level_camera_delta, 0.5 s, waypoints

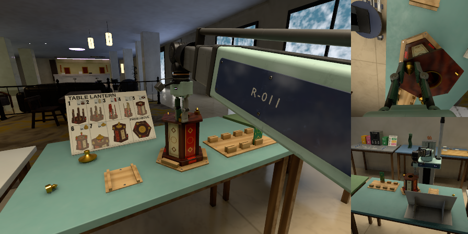R 20 161 591, 0 100 0, -63 0 78, 24. Camera 365, 0 26 97, 100 2 0

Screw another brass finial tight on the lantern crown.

R501500500500646500492
